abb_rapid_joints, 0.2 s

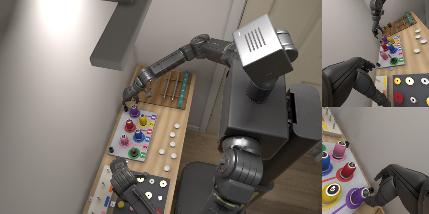R joints 44 48 -67 93 46 -43 24, 544 -193 114, 0 0 -100, 90 44 0, 31, tips 12 9 105, 12 69 106, 6 36 62, -8 34 55, -18 33 50. L joints 17 47 -25 115 63 -69 -19, 452 188 196, 0 0 -100, -57 82 0, 81, tips 13 10 103, 18 -89 104, 3 -89 105, -11 -90 102, -24 -88 86. Torso joints 819. Base. Camera 236 504 1201, 12 -54 -83, -98 -21 0
T_ROB_R: MoveAbsJ [43.9,47.8,-67.4,93.1,45.5,-43.5,23.8], vmax, fine, tool0;
T_ROB_R: g_MoveTo 30.6;
T_ROB_R: Set_thumb [12.1,9.5,104.5];
T_ROB_R: Set_index [12.2,69.2,105.7];
T_ROB_R: Set_middle [5.6,36.2,62.5];
T_ROB_R: Set_ring [-7.9,33.6,55.1];
T_ROB_R: Set_little [-18.0,32.9,50.3];
T_ROB_L: MoveAbsJ [17.5,47.2,-25.5,115.2,63.4,-69.3,-19.1], vmax, fine, tool0;
T_ROB_L: g_MoveTo 80.6;
T_ROB_L: Set_thumb [12.6,10.3,103.3];
T_ROB_L: Set_index [17.7,-89.0,104.3];
T_ROB_L: Set_middle [3.3,-89.5,105.3];
T_ROB_L: Set_ring [-10.6,-90.1,102.1];
T_ROB_L: Set_little [-23.7,-87.9,85.8];
Set_torso [818.7];
Set_base [0.0,0.0,0.0];

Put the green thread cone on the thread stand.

T_ROB_R: MoveAbsJ [42.8,54.1,-66.1,90.2,50.3,-39.1,21.9], vmax, fine, tool0;
T_ROB_R: Set_thumb [12.2,9.3,104.5];
T_ROB_R: Set_index [12.2,69.9,105.7];
T_ROB_R: Set_middle [5.6,36.2,62.6];
T_ROB_R: Set_ring [-7.9,33.6,55.2];
T_ROB_R: Set_little [-17.9,32.9,50.3];
